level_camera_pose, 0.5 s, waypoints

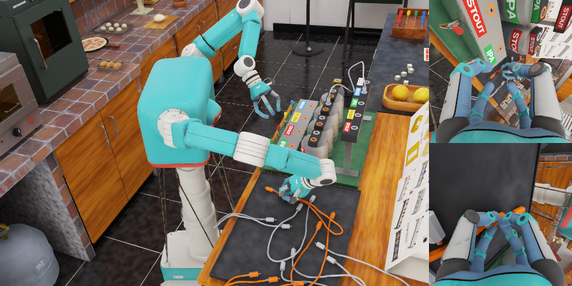R 132 1107 1154, -59 73 35, -8 -49 87, 5, tips 0 -12 121, 4 0 117, 0 6 117, -16 0 123. L 125 932 1432, 43 71 -56, 90 -41 17, 36, tips 0 25 123, 25 0 123, 0 -24 123, -25 0 123. Base. Camera 1138, -7 59 80, 99 11 0
R533777539441573535492451587005t500500500i500500500m500500500r500500500 L531733608543571444590459517036t500500500i500500500m500500500r500500500 B500500500

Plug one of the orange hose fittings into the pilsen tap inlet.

R538760538453581534481453586000t500525482i476500480m500474479r539500467 L531732608539572443581443483036i500500501m500501500
